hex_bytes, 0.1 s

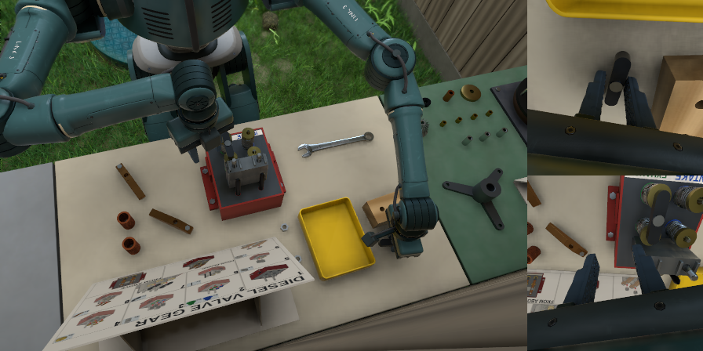R -82 681 377, 0 100 0, 84 0 54, 40. L 359 868 245, 16 99 2, -10 0 100, 23. Base. Camera 881, 5 90 43, 100 -5 0

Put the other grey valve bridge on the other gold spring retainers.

7D671B89F7F87FC71EA02800800800800800800F0A800800800
